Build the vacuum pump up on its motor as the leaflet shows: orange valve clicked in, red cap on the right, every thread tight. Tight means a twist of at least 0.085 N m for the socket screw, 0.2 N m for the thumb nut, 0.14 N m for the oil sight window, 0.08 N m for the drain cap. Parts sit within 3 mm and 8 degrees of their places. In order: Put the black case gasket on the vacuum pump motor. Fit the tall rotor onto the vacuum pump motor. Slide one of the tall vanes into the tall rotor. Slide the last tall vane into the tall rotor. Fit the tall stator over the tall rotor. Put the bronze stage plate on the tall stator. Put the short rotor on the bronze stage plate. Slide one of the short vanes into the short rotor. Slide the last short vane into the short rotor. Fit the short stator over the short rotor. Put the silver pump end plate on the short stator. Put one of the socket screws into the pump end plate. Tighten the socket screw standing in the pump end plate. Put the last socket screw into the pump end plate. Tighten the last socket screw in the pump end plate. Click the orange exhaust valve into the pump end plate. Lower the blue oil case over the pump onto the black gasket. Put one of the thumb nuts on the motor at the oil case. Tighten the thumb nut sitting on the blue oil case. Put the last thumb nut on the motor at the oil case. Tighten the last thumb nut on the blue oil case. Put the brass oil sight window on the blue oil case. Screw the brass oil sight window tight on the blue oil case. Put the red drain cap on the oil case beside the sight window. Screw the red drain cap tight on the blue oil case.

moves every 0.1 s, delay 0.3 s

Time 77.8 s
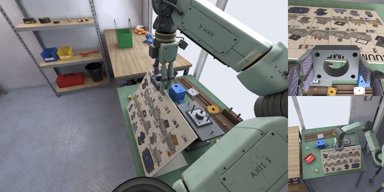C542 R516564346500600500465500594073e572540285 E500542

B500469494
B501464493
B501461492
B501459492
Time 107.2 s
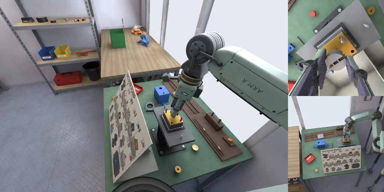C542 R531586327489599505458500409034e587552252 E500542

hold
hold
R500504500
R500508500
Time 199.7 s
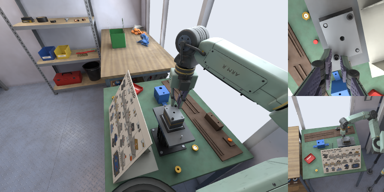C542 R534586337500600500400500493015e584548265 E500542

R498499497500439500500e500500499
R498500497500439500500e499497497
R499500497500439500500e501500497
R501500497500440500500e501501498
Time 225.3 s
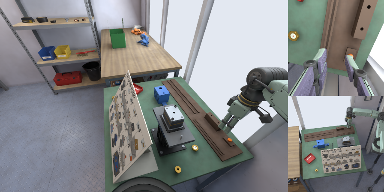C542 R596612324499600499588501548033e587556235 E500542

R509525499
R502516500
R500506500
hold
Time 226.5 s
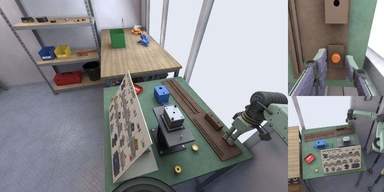C542 R608633322500600500594500533033e589567234 E500542

R500499500500500500466
hold
R500500500
hold
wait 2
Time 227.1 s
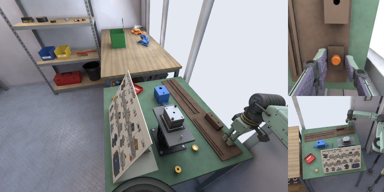C542 R608634322500600500594500533033e589568234 E500542

hold
hold
hold
hold
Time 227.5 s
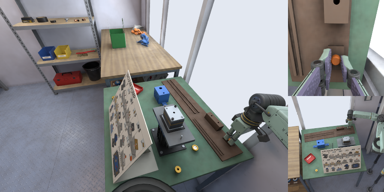C542 R608634322500600500594500533016e589568234 E500542

hold
hold
R500486500500499500500
R498473500500498500500
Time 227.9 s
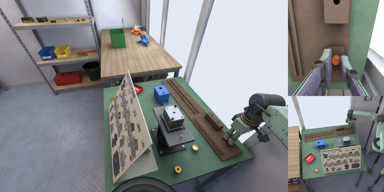C542 R608634322500600500594500533015e589568234 E500542

R491469501500492500500
R482474501500486500500
R473473502500477500500
R466469502499471500500
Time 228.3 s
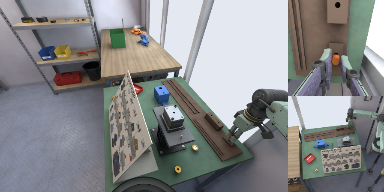C542 R607627322500600500594500535014e589565233 E500542

R461466502499466500500e498488502
R458465502500464501500
R457464503500463501500
R456464503499463501500
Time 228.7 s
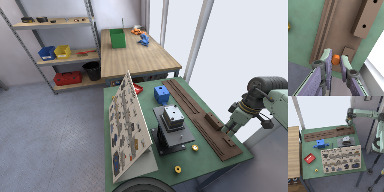C542 R595615323501600500576499565014e588559233 E500542

R455463503499463501500
R455463503500462501500
R456463503500462501500
R456464503500463500500e495483518
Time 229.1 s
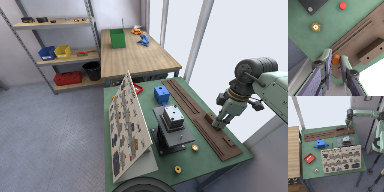C542 R577600324501600500533500595014e587554235 E500542

R456467503499464500500e492476519
R452470503499464501500e493480522
R450479504500468501500
R449489504500471501500
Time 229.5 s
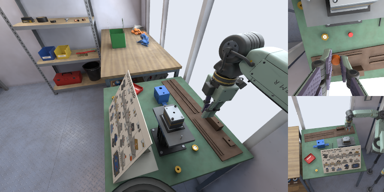C542 R559585325501600501479500598014e586548240 E500542

R455497503500477501500
R465502502500483501500
R480509501500490501500
R490515501
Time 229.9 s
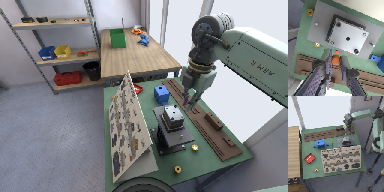C542 R538577326501600500439500579014e583542251 E500542

R497512501500499501500
hold
R500501500
hold
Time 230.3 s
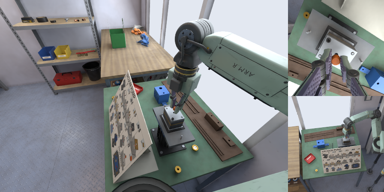C542 R531581327500600500429500571014e583543257 E500542

hold
R500503501
R500507501
R500508501
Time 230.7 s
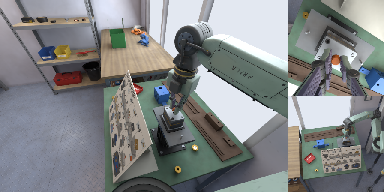C542 R530582327500600500429500571015e583544257 E500542

R500506501
R501504500
hold
R500502500
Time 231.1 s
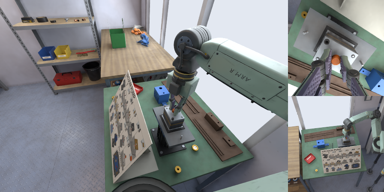C542 R530584327500600500429500571015e584544257 E500542

hold
hold
R500502500
R500505500
R500506500
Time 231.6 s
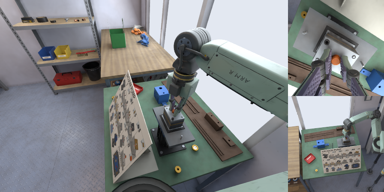C542 R531585327500600500429500571015e584545257 E500542

R500508500
hold
hold
R500505501
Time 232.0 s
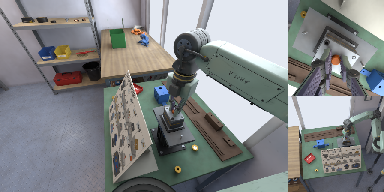C542 R531586327500600501429500571015e584545257 E500542

R500502501
R500500501
R500498501500499500500
R500497501
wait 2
R500498501
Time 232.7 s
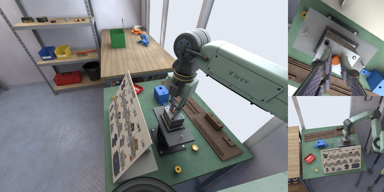C542 R531586327500600500429500570015e584545257 E500542

R500499501500500500512
hold
R500500500
hold
hold
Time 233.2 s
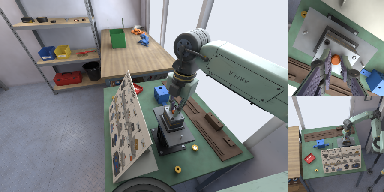C542 R531586327500600500429500570019e584545257 E500542

hold
R500490502
R500482504500499500540
R499484513500496500540
R499492524500493500540
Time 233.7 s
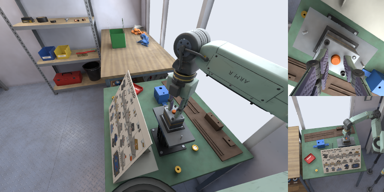C542 R531586327500600500429500570027e584545257 E500542

R500499537500489500540
R500501546500486500540e491506542
R499502551500484499540e488508546
R499504554501483499539
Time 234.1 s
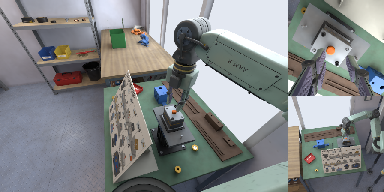C542 R530580333500600500425500566042e582543262 E500542

R499508554501481500500
R500513554501480500500
R500519553501479500500
R500524550502478500500
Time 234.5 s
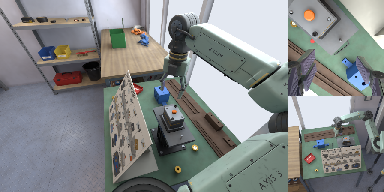C542 R530581353500600499412501548077e577545280 E500542

R500529548502477500500
R500532546501477499500
R499533546501477499500
R499532545502477500500
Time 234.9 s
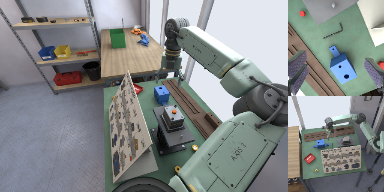C542 R530587374500600499402500520098e570550297 E500542

R500530538502480500500
R500528530501484500500
R500526518501491499500
R500525509501495499500
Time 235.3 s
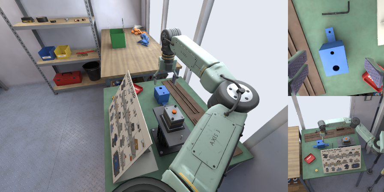C542 R530600393500600499401500488098e560558310 E500542

R500516503
R500507501501500500500
hold
hold
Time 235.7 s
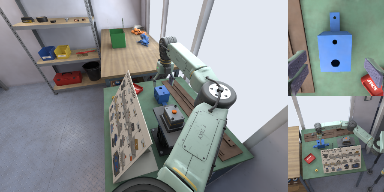C542 R530611401500600499404500472098e555563316 E500542

R500510501500499500500
R500519503500498501500
R500523502
R500520501
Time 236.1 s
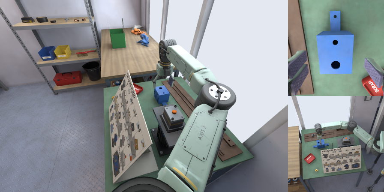C542 R530613402500600500404500472098e555564316 E500542

R500518500
R500517500
R500511500
hold
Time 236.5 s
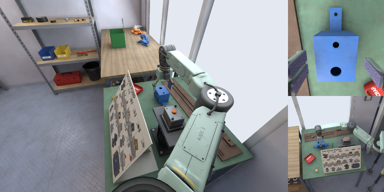C542 R530621402499600500404499470098e556568316 E500542

hold
R501500500500500500460
R501500500500500500460
R500500500500500500460
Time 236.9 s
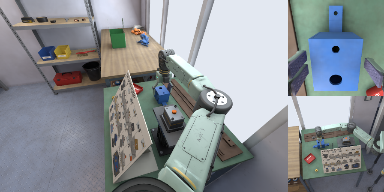C542 R530626402499600500404499471098e556571316 E500542

R500500500500500500460
R500500500500500500460
R500500500500500500460
R500500500500500500490
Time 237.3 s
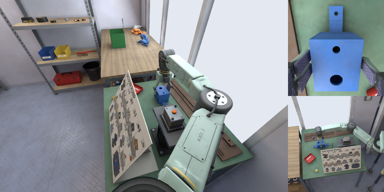C542 R530626402499600500404499471081e556571316 E500542

R500500500500500500490
R500500500500500500490
hold
hold
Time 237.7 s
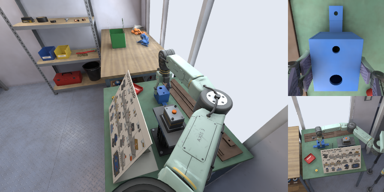C542 R530626402499600500404499470073e556571316 E500542

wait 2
R500486500
R501471499
R503458493
R507454484
R512453475
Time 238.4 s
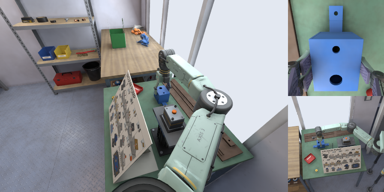C542 R530625402499600500404499471073e556570316 E500542

R515454469500501500500
R516456466
R516456467e517472471
R516455467e514469470
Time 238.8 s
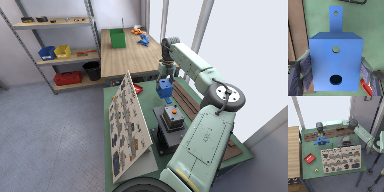C542 R533607397500600500404500471073e560561311 E500542

R515456466
R514457464499501500500
R512459463
R507462458500501500500
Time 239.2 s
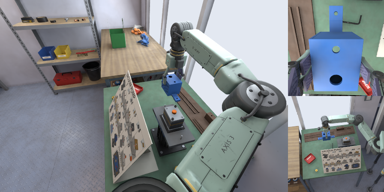C542 R539589383500600501404500471073e567550299 E500542

R501469454
R493476450
R487483447499501500500
R482491447
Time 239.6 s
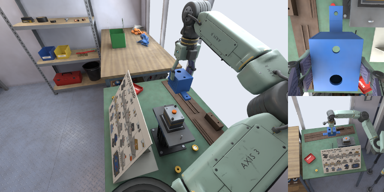C542 R544573367500600501404500473073e572542286 E500542

R480496449
R478499451
R480500457
R486504469
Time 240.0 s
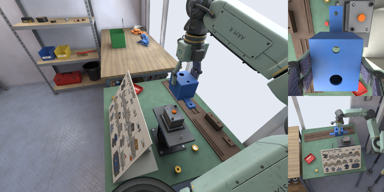C542 R539566347501600501404501474073e578538271 E500542

R492507481
R496506491
hold
hold
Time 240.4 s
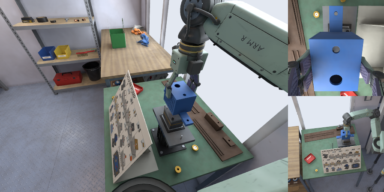C542 R532567329501600501404501474073e580538260 E500542

hold
R500508500
R500517500500501500500
R500523500
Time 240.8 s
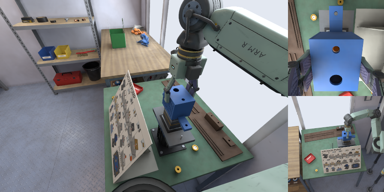C542 R531568327500600500404500474073e581539258 E500542

R500523500
R499519500
R499514500
R500510500
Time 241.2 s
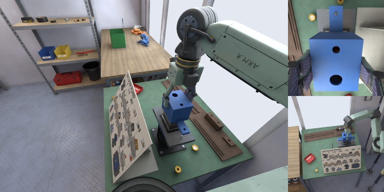C542 R531576327500600500403500474073e582542258 E500542

R500509500500500501500
R500505500
hold
hold
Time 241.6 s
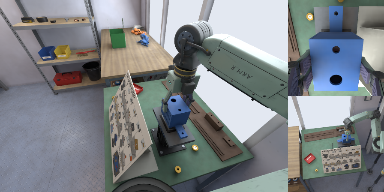C542 R531582327500600500403500474073e584545258 E500542

R500505500
R500512500
R500513500
R500509500
hold
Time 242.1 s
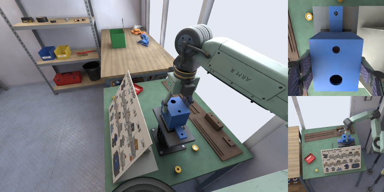C542 R530584327499600500403499474073e584546257 E500542

hold
R500498499
R500496499
R500495500
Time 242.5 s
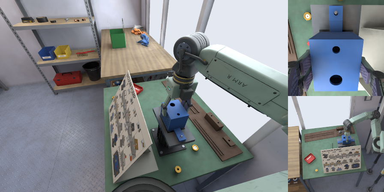C542 R531588327499600500403499474073e585548258 E500542

hold
hold
hold
R500500500
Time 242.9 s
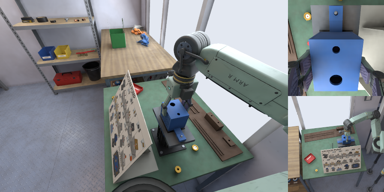C542 R531587327499600500403499474073e585548257 E500542

R500502500
R500503500
R500502500
hold
R500501499
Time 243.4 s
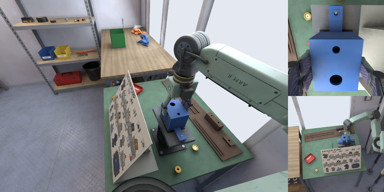C542 R531588327499600500403499474073e585548257 E500542

hold
R500501499500500500500
hold
R500497500
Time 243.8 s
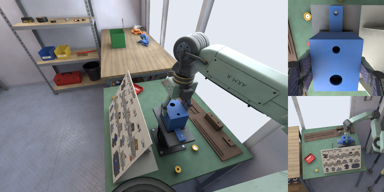C542 R531588327499600500403499474073e585548258 E500542

R499494500
R499494500
hold
hold
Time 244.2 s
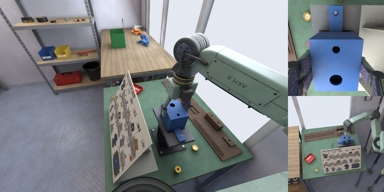C542 R530588327499600500403499474073e585548257 E500542

R500500500
R500501500
R500502500
R500503500
hold
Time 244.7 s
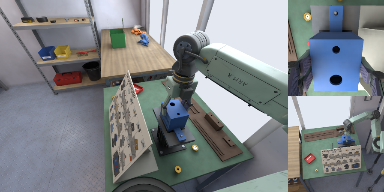C542 R530587327499600500403499474073e585547257 E500542

hold
hold
R500501500500500500512
hold
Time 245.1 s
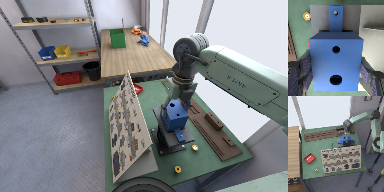C542 R530588327499600500403499474073e585548257 E500542

hold
hold
hold
hold
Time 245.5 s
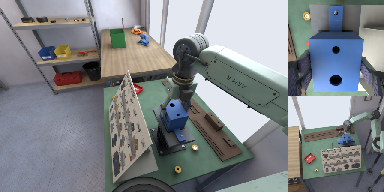C542 R530589327499600500403499474080e585548257 E500542

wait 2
R500486500
R499473502
R494466509
R489468518500500499460
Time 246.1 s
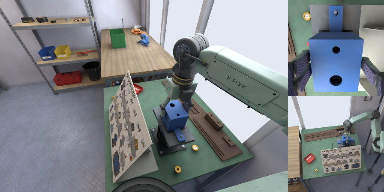C542 R530588327499600500403499474085e585548257 E500542

R484470528500500499460
R481473533500500500460
R483477530
R487483523
